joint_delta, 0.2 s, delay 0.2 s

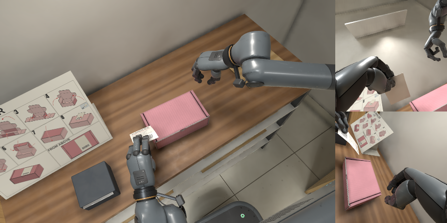R joints 33 49 -47 119 39 -60 24, 556 -71 192, 9 0 -100, 75 65 7, 16, tips 17 31 124, 25 63 124, 6 63 124, -13 40 67. L joints -37 9 -14 115 -19 25 30, 450 193 177, 85 -32 -42, -45 -1 -89, 0, tips 17 -44 121, 24 -56 124, 6 -57 123, -14 -42 56. Torso joints 761. Base. Camera 158 202 858, 46 -15 -88, -43 -90 -7

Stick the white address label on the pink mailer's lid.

R500499500499500500500501t500500499i500499500m500499500r500500500 L581395423437499439387500t502488495i499509496m500506497r500500500 B500500500
